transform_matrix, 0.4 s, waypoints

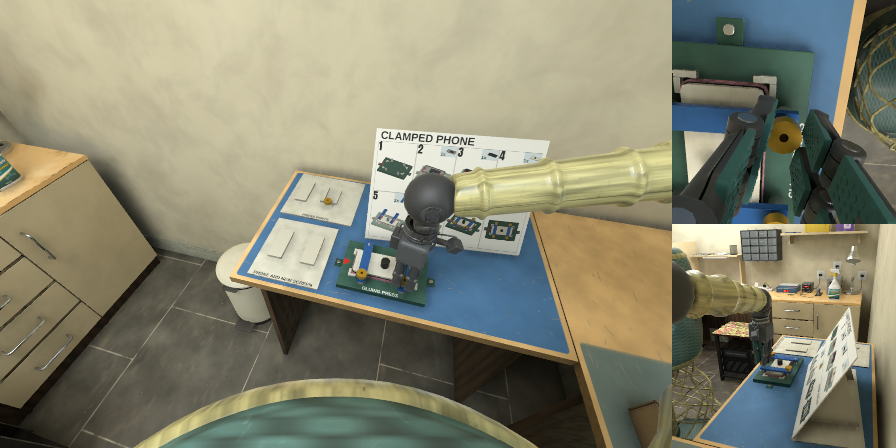R 496 -158 76, 0 0 -100, -89 46 0, 22. Base. Head 0 46. Camera 131 -1 621, 70 0 -72, 0 -100 0
matrix: -0.460 -0.888 -0.003 0.496 -0.888 0.460 0.003 -0.158 -0.001 0.004 -1.000 0.076; gripper: 0.022
base: 0.000 0.000 0.000
head: 0.000 0.798

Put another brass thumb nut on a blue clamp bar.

matrix: -0.681 -0.732 -0.003 0.495 -0.732 0.681 0.005 -0.159 -0.001 0.006 -1.000 0.071; gripper: 0.013
